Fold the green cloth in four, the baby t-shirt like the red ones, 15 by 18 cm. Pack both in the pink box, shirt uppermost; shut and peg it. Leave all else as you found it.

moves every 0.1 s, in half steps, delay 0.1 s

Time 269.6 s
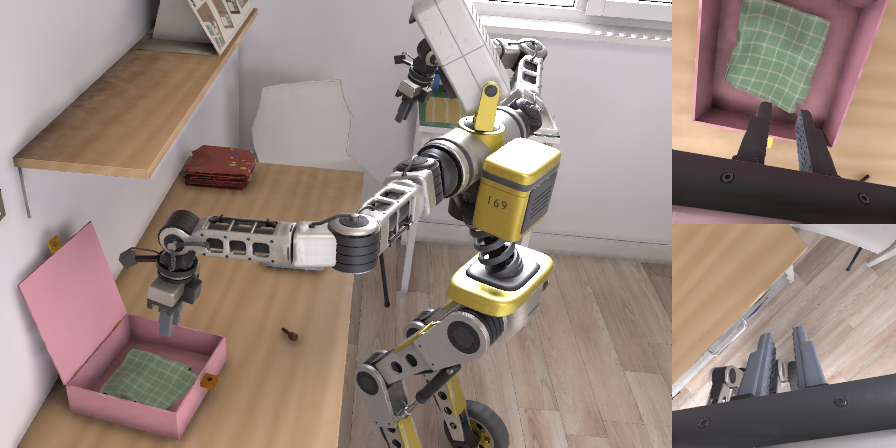C533 R561700696475595517557500582018e643654708 L444723491485599503524500597024e524666484

L508498508
hold
hold
L508500515500500498540
L517500533500498498500
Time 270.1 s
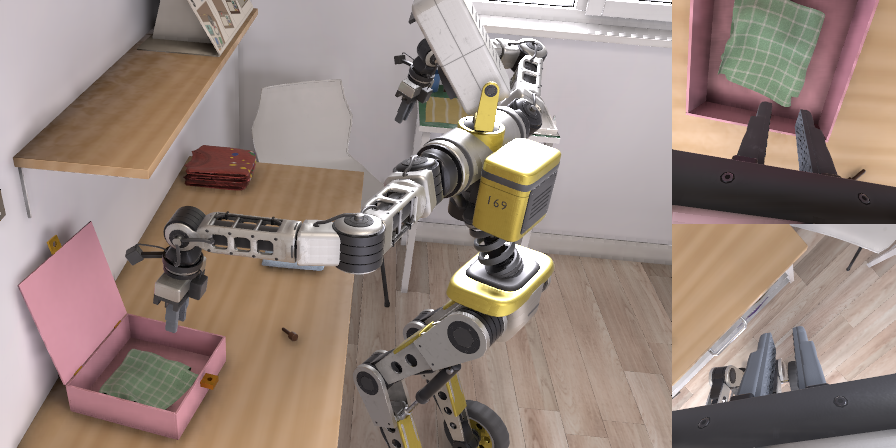C533 R561700696475595517557500582018e643654708 L446723492485599504524500597029e526666483

L526500553500498498500
L535500572501496496500
L540500583501496496500
L542502586499496496500
L542502586499496496500
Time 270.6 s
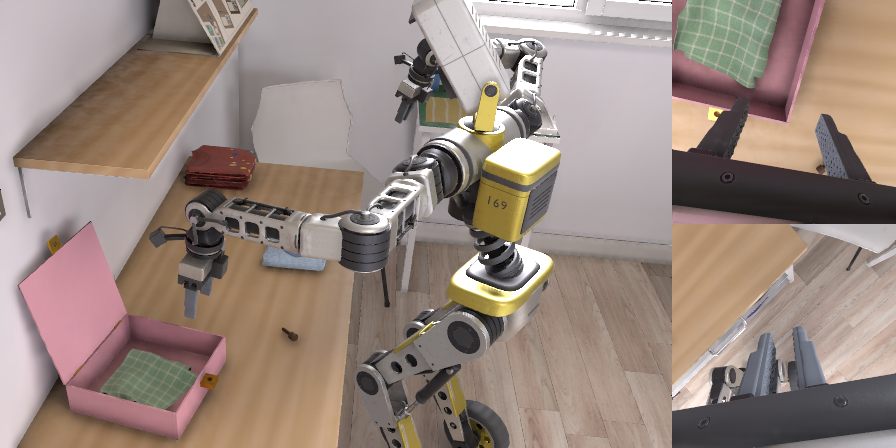C533 R561700696475595517557500582018e643654708 L454723510488599503521500598064e528664482

L541502589500496494500
L541504589500496494500e479514507
L541504587501496496500
L541504587499496496500
L541506587499496496500
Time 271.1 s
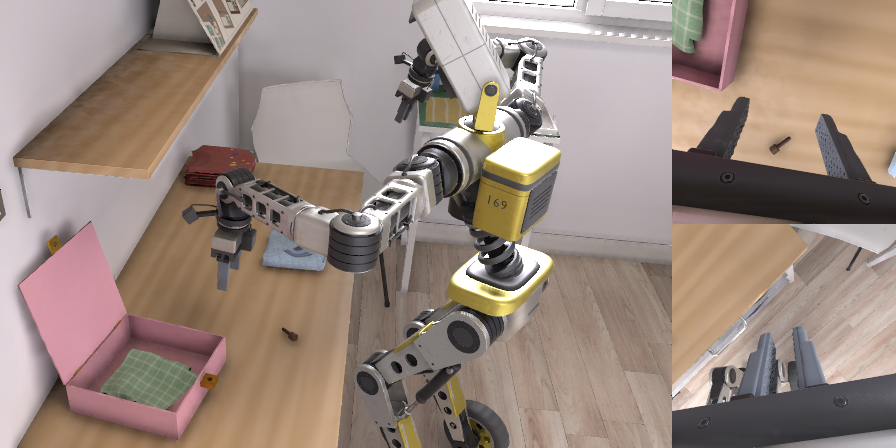C533 R561700696475595517557500582018e643654708 L465723533491600501517500598064e524666483

L539506587501496496500
L539506587501496496500
L539506589500496494500
L539508589500496494500
L539512589501494496500
